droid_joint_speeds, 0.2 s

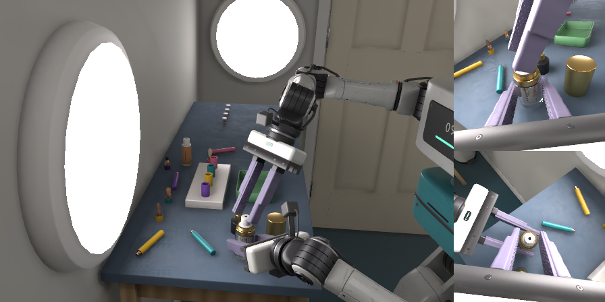R joints 93 26 -84 97 -105 74 41, 559 -17 105, 42 26 -87, 53 -85 0, 37. L joints 40 26 -41 92 -99 51 -38, 563 -26 26, 32 -85 -42, -93 -36 0, 43. Torso joints 228. Base. Camera 703 761 590, -12 -91 -40, -99 12 2

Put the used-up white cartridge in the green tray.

[-0.04, 0.00, -0.03, 0.01, -0.05, -0.03, 0.03, 0.72, 0.00, 0.00, 0.00, 0.00, 0.00, 0.00, 0.00, 0.74, 0.000, 0.000, 0.000, 0.00]
